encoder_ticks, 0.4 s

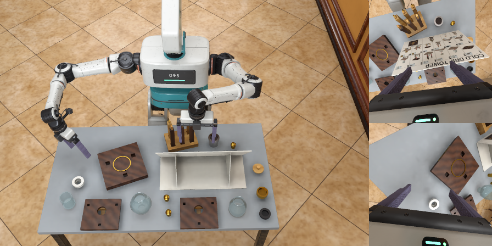R joints 64 81 -57 89 -77 91 -137, 425 -455 124, 6 30 -95, 58 77 28, 128. L joints 114 22 -84 74 -71 110 -123, 487 117 327, 0 0 -100, 0 100 0, 128. Torso joints 249. Base. Camera 1439 137 1655, -62 -5 -79, -5 100 -2
2776,2975,1396,3064,1171,3085,494,128,3350,2302,1090,2896,1237,3299,646,128,249,0,0,2048

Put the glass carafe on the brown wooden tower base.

2944,2871,1225,3030,1111,3109,515,128,3349,2303,1090,2898,1237,3298,647,128,250,0,0,2048
